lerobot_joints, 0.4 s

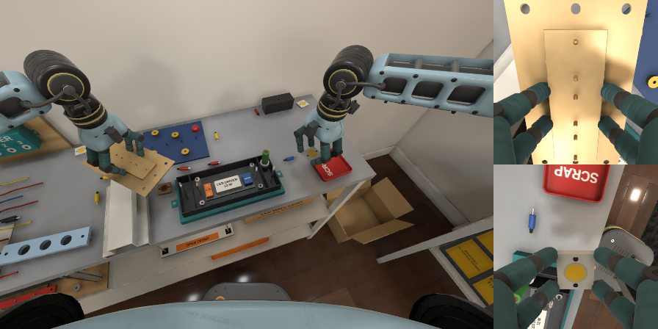R joints 108 46 -110 108 -80 79 27, 454 -171 950, 1 0 -100, -85 -53 -1, 32, tips 19 -24 130, 19 24 130, -19 24 130, -19 -24 131. L joints 93 72 -91 116 -89 91 17, 426 304 958, 1 1 -100, 89 -45 1, 44, tips 18 30 130, 19 -30 131, -19 -30 131, -19 30 131. Torso joints 677. Base. Head 0 55. Camera 126 1 1366, 57 0 -82, 0 -100 0
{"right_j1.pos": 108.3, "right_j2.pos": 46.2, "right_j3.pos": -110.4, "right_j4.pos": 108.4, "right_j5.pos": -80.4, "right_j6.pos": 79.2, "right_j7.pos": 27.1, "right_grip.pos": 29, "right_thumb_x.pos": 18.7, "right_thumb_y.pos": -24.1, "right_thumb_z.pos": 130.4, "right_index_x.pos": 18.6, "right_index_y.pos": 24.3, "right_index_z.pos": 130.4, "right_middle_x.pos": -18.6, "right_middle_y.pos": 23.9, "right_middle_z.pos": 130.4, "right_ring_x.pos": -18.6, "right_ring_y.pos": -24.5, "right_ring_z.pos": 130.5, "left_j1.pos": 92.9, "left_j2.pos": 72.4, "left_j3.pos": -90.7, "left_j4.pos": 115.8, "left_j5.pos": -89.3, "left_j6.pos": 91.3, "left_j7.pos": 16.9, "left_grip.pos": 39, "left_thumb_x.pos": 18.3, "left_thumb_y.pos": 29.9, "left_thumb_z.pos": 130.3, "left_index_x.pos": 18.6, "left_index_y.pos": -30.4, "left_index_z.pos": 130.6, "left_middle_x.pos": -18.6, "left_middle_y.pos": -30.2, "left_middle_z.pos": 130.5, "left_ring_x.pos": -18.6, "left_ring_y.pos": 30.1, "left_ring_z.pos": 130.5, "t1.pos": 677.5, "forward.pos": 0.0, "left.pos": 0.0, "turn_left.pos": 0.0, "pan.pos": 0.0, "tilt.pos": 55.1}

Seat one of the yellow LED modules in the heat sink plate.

{"right_j1.pos": 108.5, "right_j2.pos": 46.2, "right_j3.pos": -110.3, "right_j4.pos": 108.6, "right_j5.pos": -80.3, "right_j6.pos": 79.5, "right_j7.pos": 24.7, "right_grip.pos": 16, "right_thumb_x.pos": 18.7, "right_thumb_y.pos": -21.0, "right_thumb_z.pos": 129.9, "right_index_x.pos": 18.6, "right_index_y.pos": 18.6, "right_index_z.pos": 129.1, "right_middle_x.pos": -18.6, "right_middle_y.pos": 17.3, "right_middle_z.pos": 129.2, "right_ring_x.pos": -18.6, "right_ring_y.pos": -18.2, "right_ring_z.pos": 129.2, "left_j1.pos": 95.5, "left_j2.pos": 51.3, "left_j3.pos": -88.2, "left_j4.pos": 115.2, "left_j5.pos": -84.9, "left_j6.pos": 93.9, "left_j7.pos": 60.7, "left_grip.pos": 26, "left_thumb_x.pos": 18.3, "left_thumb_y.pos": 15.9, "left_thumb_z.pos": 127.3, "left_index_x.pos": 18.6, "left_index_y.pos": -6.3, "left_index_z.pos": 124.0, "left_middle_x.pos": -18.6, "left_middle_y.pos": -6.1, "left_middle_z.pos": 123.8, "left_ring_x.pos": -18.6, "left_ring_y.pos": 6.5, "left_ring_z.pos": 124.0, "t1.pos": 678.4, "forward.pos": 0.0, "left.pos": 0.0, "turn_left.pos": 0.0, "pan.pos": 0.1, "tilt.pos": 55.1}
